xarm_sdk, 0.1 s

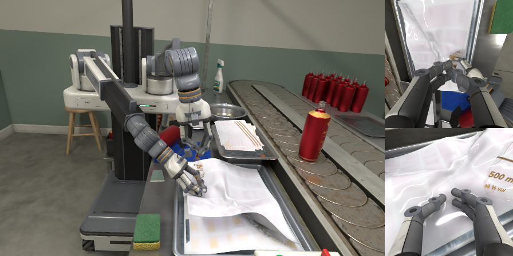R 638 367 25, 27 77 -58, 95 -32 1, 9, tips 0 -14 146, 12 13 147, -12 13 147. L 696 345 203, 0 24 -97, 0 -97 -24, 0, tips 0 2 145, 12 -1 146, -12 4 144. Camera 1325 284 529, -92 5 -38, 3 100 7
right.set_servo_cartesian([638.3, 367.5, 24.6, 178.7, -54.5, 72.1])
right.set_gripper_position(63)
right.move_thumb(0.0, -13.7, 145.6)
right.move_index(11.5, 12.6, 146.7)
right.move_middle(-11.5, 13.0, 146.6)
left.set_servo_cartesian([696.4, 344.8, 203.1, -166.3, -0.2, -0.1])
left.set_gripper_position(0)
left.move_thumb(0.0, 2.4, 144.8)
left.move_index(11.5, -1.1, 146.4)
left.move_middle(-11.5, 4.1, 144.2)

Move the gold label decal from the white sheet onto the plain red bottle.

right.set_servo_cartesian([637.7, 367.9, 20.8, 179.3, -54.3, 71.7])
right.set_gripper_position(76)
right.move_thumb(0.0, -14.0, 145.7)
right.move_index(11.5, 13.0, 147.0)
right.move_middle(-11.5, 15.7, 147.8)
left.set_servo_cartesian([693.4, 335.2, 221.6, -169.3, -0.3, -0.1])
left.move_thumb(0.0, -25.9, 124.5)
left.move_index(11.5, 23.5, 131.9)
left.move_middle(-11.5, 22.1, 132.2)
